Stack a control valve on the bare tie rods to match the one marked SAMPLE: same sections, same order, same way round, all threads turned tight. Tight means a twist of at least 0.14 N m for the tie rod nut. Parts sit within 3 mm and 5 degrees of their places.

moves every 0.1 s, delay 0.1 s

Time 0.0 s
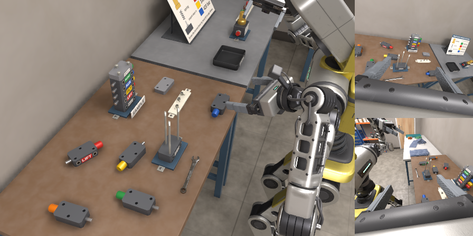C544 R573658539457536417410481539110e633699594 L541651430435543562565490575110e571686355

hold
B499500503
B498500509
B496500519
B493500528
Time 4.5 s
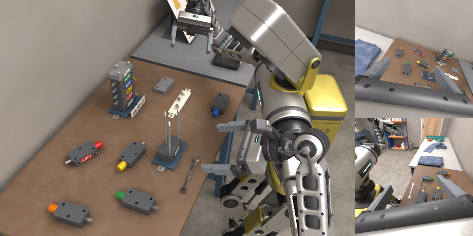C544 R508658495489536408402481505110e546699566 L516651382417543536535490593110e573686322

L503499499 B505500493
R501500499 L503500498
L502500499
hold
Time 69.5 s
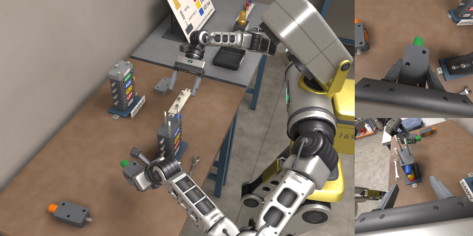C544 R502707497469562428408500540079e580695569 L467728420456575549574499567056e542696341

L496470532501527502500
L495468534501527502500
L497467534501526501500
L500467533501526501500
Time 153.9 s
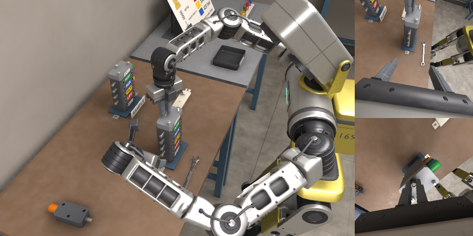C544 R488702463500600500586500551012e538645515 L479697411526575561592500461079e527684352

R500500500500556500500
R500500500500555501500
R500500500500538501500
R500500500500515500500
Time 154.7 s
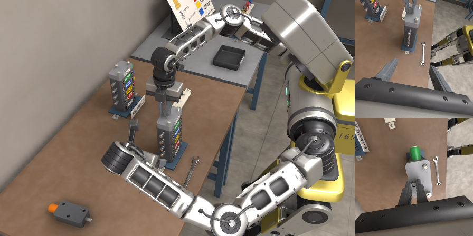C544 R488702463500600500594500466012e540642514 L479697411526575561592500461079e527684352

hold
hold
R500500500500491500500
R500500500500469500500
R500500500500450500500
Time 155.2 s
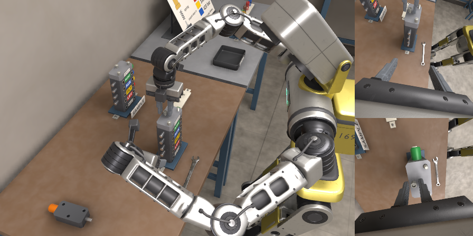C544 R488702463500600500596500472024e540642514 L479697411526575561592500461079e527684352

R500501500500443500500
R500500500500442500500
R500500500500442500500
R500500500500442500500
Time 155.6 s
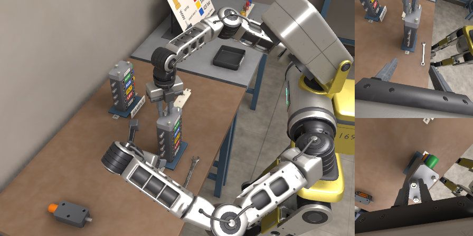C544 R488702463500600500586500551024e538646515 L479697411526575561592500461079e527684352

R500500500500442500500e499503501
R500500500500442500500
R500500500500442501500
R500500500500443500500
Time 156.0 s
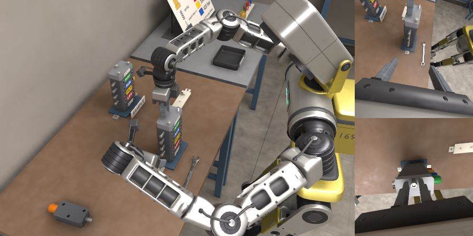C544 R488702463500600500514500599024e538648516 L479697411526575561592500461079e527684352

R500500500501443500500
R500500499500442501500
R500500500500442500500
R500500500501442500500
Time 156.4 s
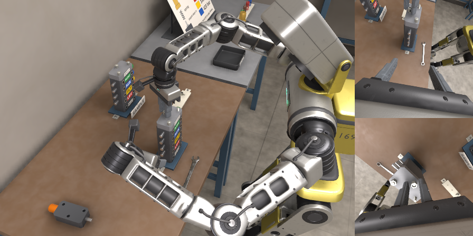C544 R488702463499600500432500574024e537651517 L479697411526575561592500461079e527684352

R500500500500442500500
R500500500500442500500
R500501500500442500500
R500500500500442500500
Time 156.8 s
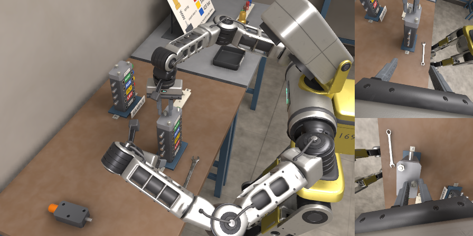C544 R488702463500600500400500494024e536653517 L479697411526575561592500461079e527684352

R500500500501443500500
R500500500501443500500
R500500500500442500500
R500500500500446500500
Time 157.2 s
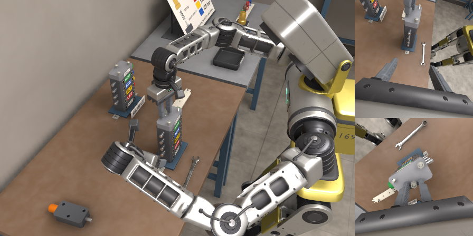C544 R488702463500600500441500419024e536655517 L479697411526575561592500461079e527684352

R500500500500455500500
R500500499500466500500
R500500500500478500500
R500500500500488500476
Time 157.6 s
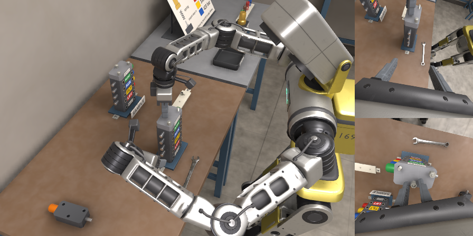C544 R488702463499600500507500400024e536657517 L479697411526575561592500461079e527684352

hold
R500500500500499500500
hold
R500500500500509500500
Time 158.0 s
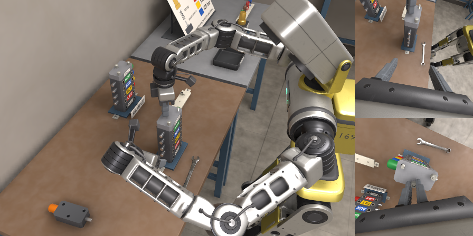C544 R488702463500600500518500402012e536657517 L479697411526575561592500461079e527684352

R500500500500532500500e501495500
R500500500500550500500
R500500500500556500500
R500500500500556500500
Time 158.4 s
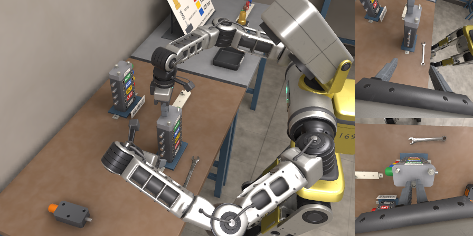C544 R488702463499600500475500403012e536655517 L479697411526575561592500461079e527684352

R500500500500556500500
R500500500499557500500
R500500500499557500500
R500500500500557500500
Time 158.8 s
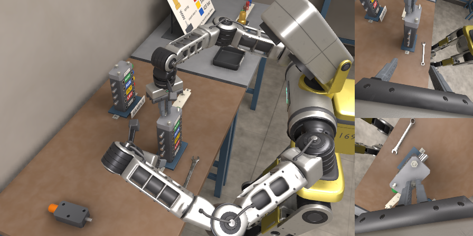C544 R488702463500600500410500457012e536654517 L479697411526575561592500461079e527684352

R500500500500557500500
R500500500499557500500e501493499
R500500500500557500500
R500500500500557500500
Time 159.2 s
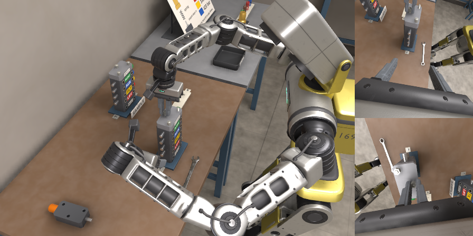C544 R488702463500600500409500541012e537652517 L479697411526575561592500461079e527684352

R500500500500557500500
R500500500500556500500
R500500500500556500500
R500500500500557500500
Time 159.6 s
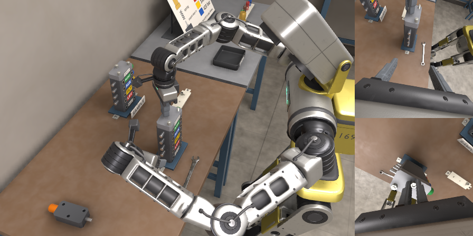C544 R488702463500600500473500596012e537650516 L479697411526575561592500461079e527684352

R500500500500557500500
R500500500500557500500
R500500500500557500500e503490498
R500500500500557500500
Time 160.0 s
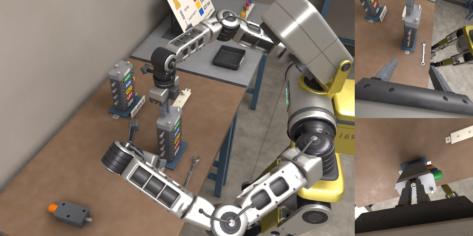C544 R488702463500600500556500583012e538648516 L479697411526575561592500461079e527684352

R500500500500557500500
R500500500500557500500
R500500500500556500500
R500500500500547500500
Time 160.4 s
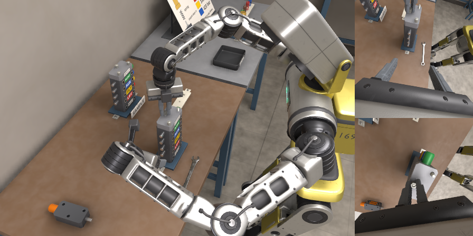C544 R488702463500600500600500510012e539644514 L479697411526575561592500461079e527684352

R500500500500526501500
hold
hold
R500500500500500500512
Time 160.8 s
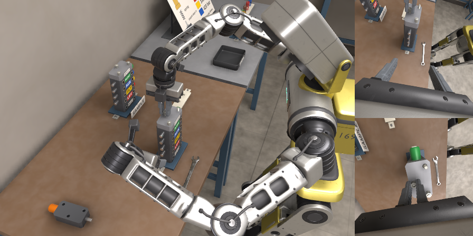C544 R488702463500600500594500466012e540642514 L479697411526575561592500461079e527684352

hold
hold
hold
R500500500500498500500
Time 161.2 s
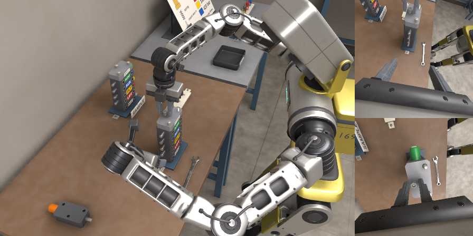C544 R488702463500600500594500466024e540642514 L479697411526575561592500461079e527684352

R500500500500480500500
R500500500500457500500
R500500500500445500500
R500500500500442500500
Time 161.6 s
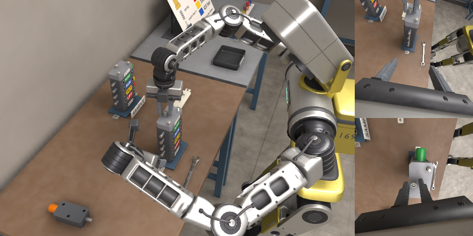C544 R488702463500600500600500498024e539643515 L479697411526575561592500461079e527684352

R500500500501442500500
R500500500501442500500
R500500500500442500500
R499501500500442500500
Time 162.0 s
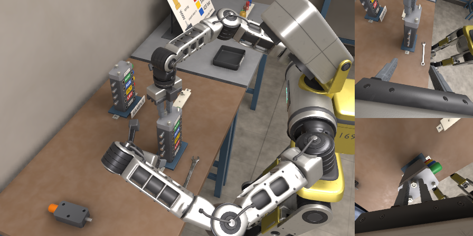C544 R488702463500600500564500577024e538647515 L479697411526575561592500461079e527684352

R500500500500442500500
R501500500500443500500
R500500500500443500500
R500500500500442500500
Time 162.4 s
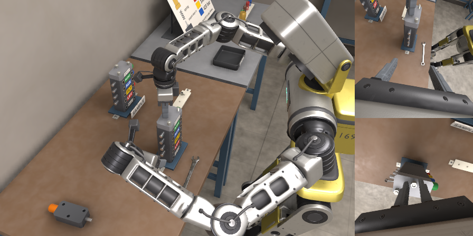C544 R488702463500600500482500598024e537650516 L479697411526575561592500461079e527684352

R500500500500442500500
R500500500500442500500
R500500500500442500500e500502500
R500501500500442500500
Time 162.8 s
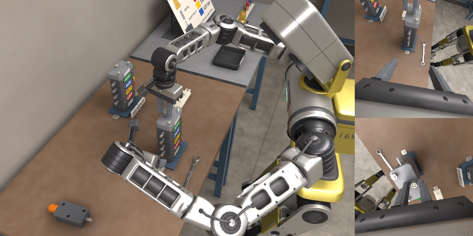C544 R488702463500600500412500548024e536653517 L479697411526575561592500461079e527684352

R500500500500442500500
R500500500500442500500
R499500500500443500500
R500500500500443500500
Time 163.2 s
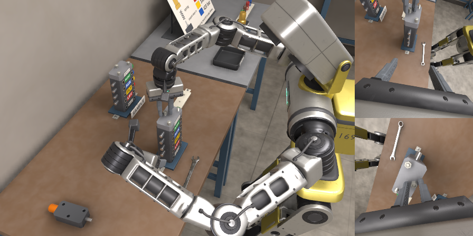C544 R488702463500600500408500461024e536654517 L479697411526575561592500461079e527684352

R500500500500442500500
R500500500501442500500
R500500499500450500500
R500500500500461500500
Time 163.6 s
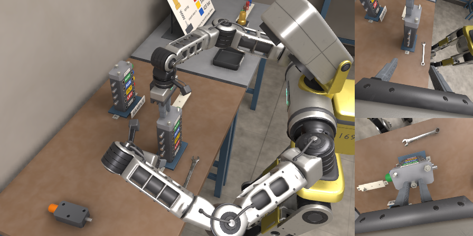C544 R488702463500600500471500404024e536656517 L479697411526575561592500461079e527684352

R500500501500473500500
R500500500500483500476
R500500500500492500500
hold
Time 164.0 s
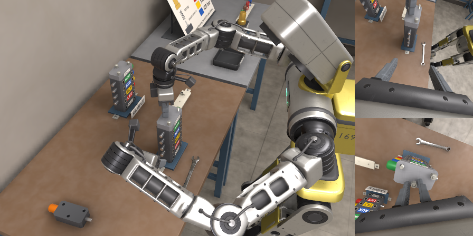C544 R488702463500600500516500401013e536657517 L479697411526575561592500461079e527684352

hold
R500500500500502500500
R500500500500519500500
R500500500500542500500
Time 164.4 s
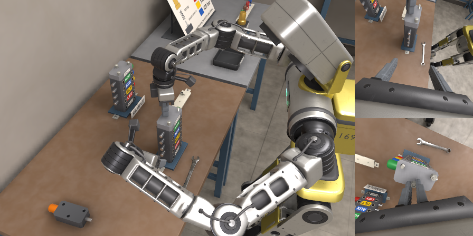C544 R488702463500600500517500401012e536657517 L479697411526575561592500461079e527684352

R500500500500554500500e501494500
R500500500500557500500
R500500500500557500500
R500500500500557500500
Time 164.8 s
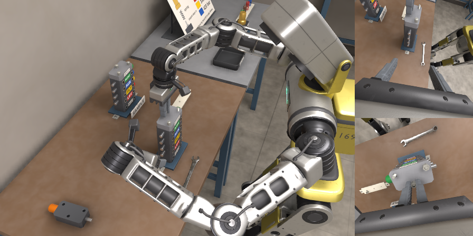C544 R488702463500600500445500416012e536655517 L480697411526575561592500461079e527684352

R500500499500557500500
R500500499500556500500
R500500499500556500500
R500500499500557500500
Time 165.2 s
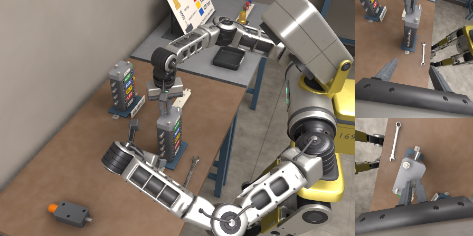C544 R488702463500600500401500488012e536654517 L480697411526575561592500461079e527684352

R500500499499557500500
R500500500499557500500e502493501
R500500500500557500500
R500500500500557500500
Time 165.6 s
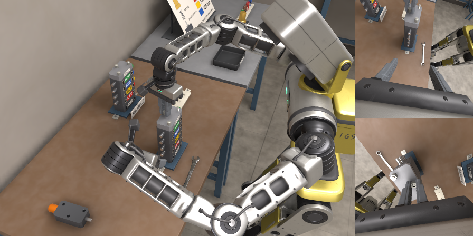C544 R488702463500600500427500568012e537651517 L479697411526575561592500461079e527684352

R500500500500557500500
R500500500500556500500
R500500500500556500500
R500500500500557500500
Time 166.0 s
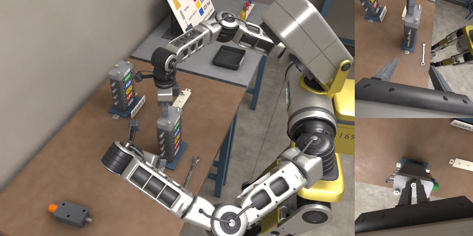C544 R488702463500600500505500600012e537649516 L479697411526575561592500461079e527684352

R500500500500557500500
R500500500500557500500
R500500500500557500500
R500500500500557500500e503490496
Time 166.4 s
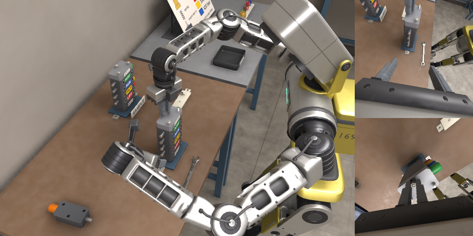C544 R488702463500600500580500560012e538647515 L479697411526575561592500461079e527684352

R500500500500557500500
R500500500500555500500
R500500500500537500500
R500500500500514500500
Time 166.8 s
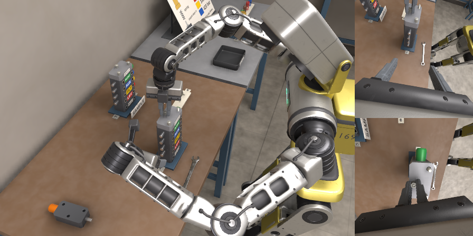C544 R488702463500600500598500478012e539643514 L479697411526575561592500461079e527684352

hold
hold
R500500500500500500512
hold
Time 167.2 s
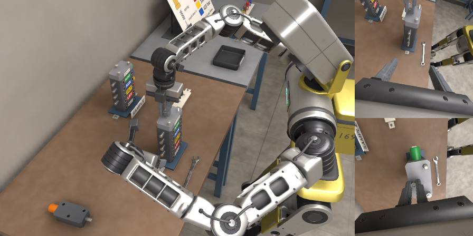C544 R488702463500600500594500466012e539642514 L479697411526575561592500461079e527684352

hold
hold
R500500500500491500500
R500500500500468500500
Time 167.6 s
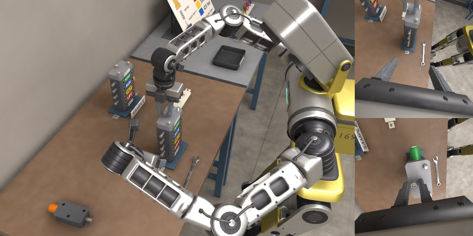C544 R488702463500600500595500468024e539642514 L479697411526575561592500461079e527684352

R500500500500449500500
R500501500500443500500
R500500500500443500500
R500500500500442500500
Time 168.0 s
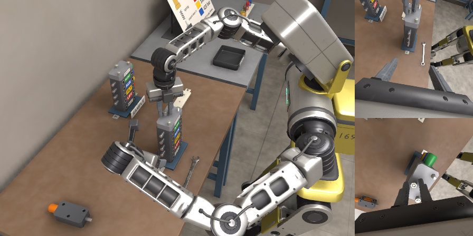C544 R488702463500600500591500541024e539645515 L479697411526575561592500461079e527684352

R500500500500442500500
R500500501500442500500
R500500500500442500500
R500500500500442500500
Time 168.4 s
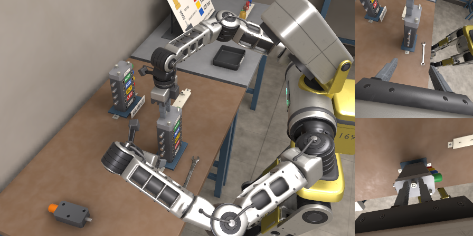C544 R488702463500600500525500597024e538649516 L479697411526575561592500461079e527684352

R500500500500443501500
R500500500500443501500
R500500500500442500500
R500500500501442500500
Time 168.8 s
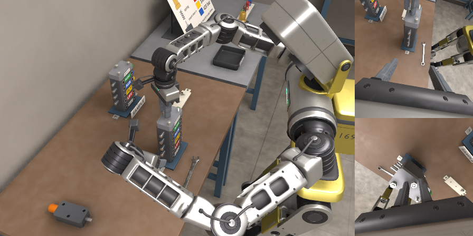C544 R488702463500600500441500581024e537651517 L480697411526575561592500461079e527684352

R500500499500442500500e499502499
R500501499500442500500
R500500500500442500500
R500500501501442500500
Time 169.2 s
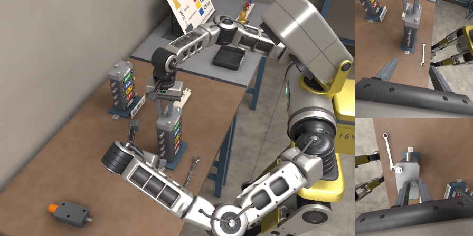C544 R488702463500600500400500505024e536653517 L479697411526575561592500461079e527684352

R500500500500443500500
R500500500500442500500
R500500500500442500500
R500500500501442500500
